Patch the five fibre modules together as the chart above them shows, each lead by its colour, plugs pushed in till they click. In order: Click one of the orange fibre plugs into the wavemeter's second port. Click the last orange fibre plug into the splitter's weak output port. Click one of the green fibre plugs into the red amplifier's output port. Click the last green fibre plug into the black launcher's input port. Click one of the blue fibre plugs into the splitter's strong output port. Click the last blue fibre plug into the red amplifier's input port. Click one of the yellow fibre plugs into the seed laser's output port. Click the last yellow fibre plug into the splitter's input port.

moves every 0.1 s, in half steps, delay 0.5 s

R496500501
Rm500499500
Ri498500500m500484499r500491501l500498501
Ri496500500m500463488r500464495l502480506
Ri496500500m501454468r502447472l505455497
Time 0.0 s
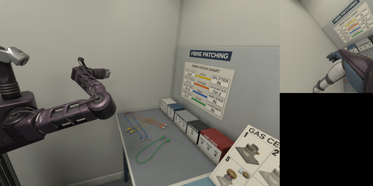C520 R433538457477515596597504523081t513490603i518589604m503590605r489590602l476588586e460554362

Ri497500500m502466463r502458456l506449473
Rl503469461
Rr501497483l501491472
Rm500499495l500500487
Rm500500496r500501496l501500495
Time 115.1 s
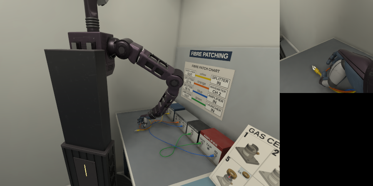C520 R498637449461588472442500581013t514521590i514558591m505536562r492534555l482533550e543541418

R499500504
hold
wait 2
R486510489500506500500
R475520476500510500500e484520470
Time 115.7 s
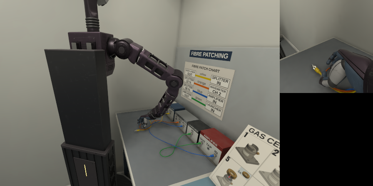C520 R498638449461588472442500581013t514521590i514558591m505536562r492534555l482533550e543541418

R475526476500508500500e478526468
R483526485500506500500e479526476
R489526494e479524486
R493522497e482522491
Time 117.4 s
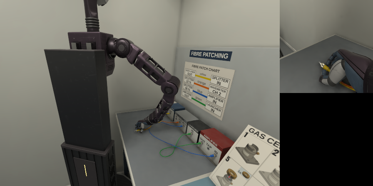C520 R493646445459588475447500585007t516525590i515552591m506536562r492534555l482533550e537549412

Rt499506498i500496497m500500498r500500498l500500499
Rt500510497i501493496m500500497l500500498
Rr500500497
Rm500500497l501500498
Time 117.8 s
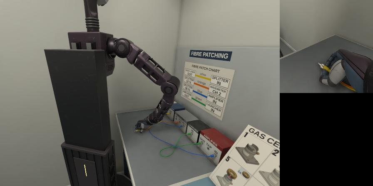C520 R493646445459588475447499585005t516524590i516547591m506536562r492534555l482533550e536549412

Rt500508497i501492496r500500498l501500498
Rm500500497r500500498
hold
Rt501509497m500500497r500500498l500500498
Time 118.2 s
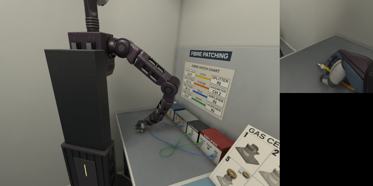C520 R493646445459588475447500585002t515526589i516545591m506537561r492534554l482533549e536549412

R498498502
R500476500
R500452502500498498500t500507497m500501498r500500498l500501498e522464486
R505440503500490500500t500505499i501494498e527454491
R509444506500480500500t500506498i501494497r500501498e528458509
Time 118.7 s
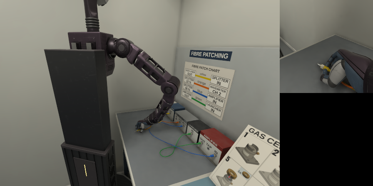C520 R493646445459588475447500585002t515527589i516545591m506537556r492534551l483533546e536549412

R516462509500470500500t501507498i502493496l500501499
R521478512498464500500t501508497i502492495
R523488512498460500500t501507497i501493496r499501499
R525490512500460500500t501504498i499495497
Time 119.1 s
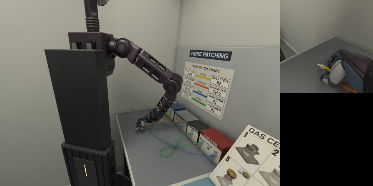C520 R494639445460588474446500584002t514527590i516546592m506537554r492534549l482534544e539545411

R524490510500460500500m500500501r500501500l500500501
R522490510500460500500r500501501
R520490510498460500500r500500501
R522490510498460500500
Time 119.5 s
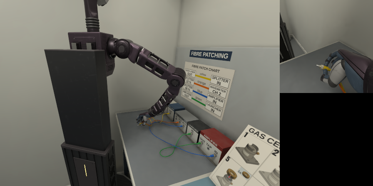C520 R498632446466588466429500570002t514527590i518545592m506538553r492535547l482535543e543539414

R522492510500460500500
R522492510500460500500
R522492508500460500500
R522492508500460498500e499502537
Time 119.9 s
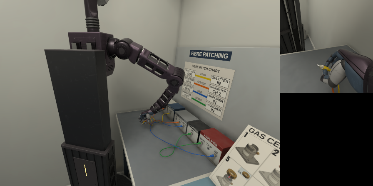C520 R503630448478588458412500547003t514527590i516545592m506538554r492536548l482535543e544539420

R520494510500460498500e497500537
R522494510500460500500e496504533
R522496508500460500500e496504531
R522496508500460498500e497498537
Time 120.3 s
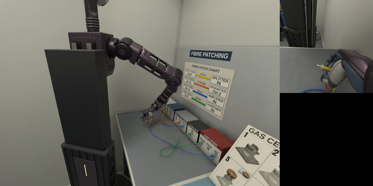C520 R509629450490588453402500520003t514527590i516545592m506538554r492535548l482535543e544541426

R522496508499460496500e498490543
R522496508501462496500e500488543
R522498508501460496500e500486541
R522498508501460496500e498486541
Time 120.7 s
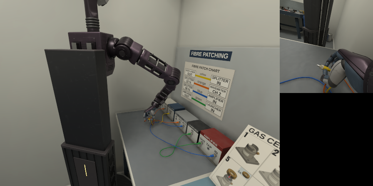C520 R514628451504588452400500491003t514527590i516545592m506538554r492535548l482535543e543541433

R522500508501460496500e495484540
R522500508503462495500e497482539
R520500508505462495500e497482537
R522500508507462493500e499482527
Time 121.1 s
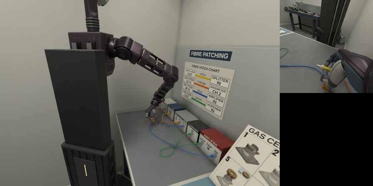C520 R520627453519588456407502464003t514527590i516545592m506538554r492535548l482535543e543540441

R522502506507460493500
R522504506507462493500
R522504506507462495500
R522504506507462495500
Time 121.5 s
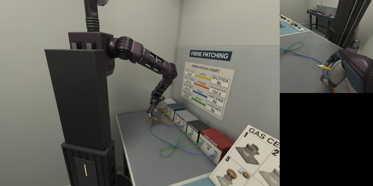C520 R525627455533588465421506439003t514527590i516545592m506538554r492535548l482535543e542537450

R522504506509460494500
R522504506509460496500
R522504506509462496500
R522506506509462496500
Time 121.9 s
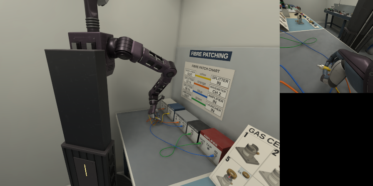C520 R531628457545587480441512420003t514527590i516545592m506538554r492535548l482535543e542534454

R522506506509462496500
R523506506510462498500
R523508506510462500500
R523508506508462500500
